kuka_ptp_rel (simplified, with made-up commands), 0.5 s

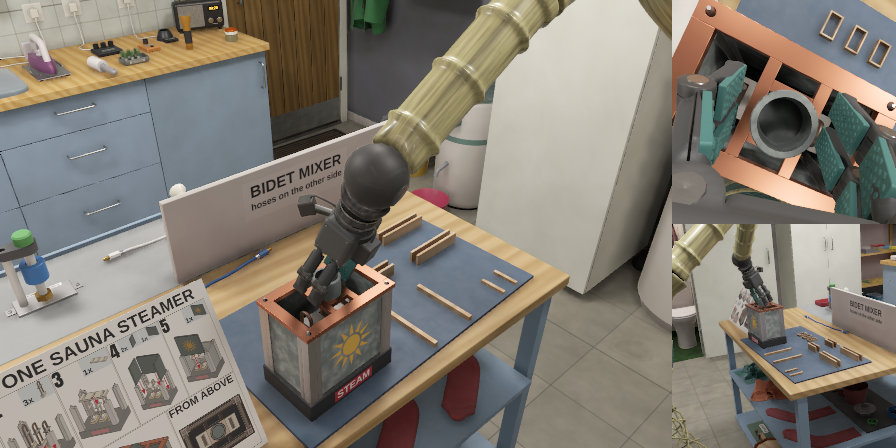R joints 132 6 52 109 98 49 91, 701 131 221, 40 2 -91, 6 -100 0, 67. Torso joints 520. Camera 221 668 788, 54 -64 -54, -77 -64 -2

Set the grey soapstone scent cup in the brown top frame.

PTP_REL {A1 4.25, A2 4.26, A3 2.96, A4 1.23, A5 5.18, A6 3.90, A7 -5.15}
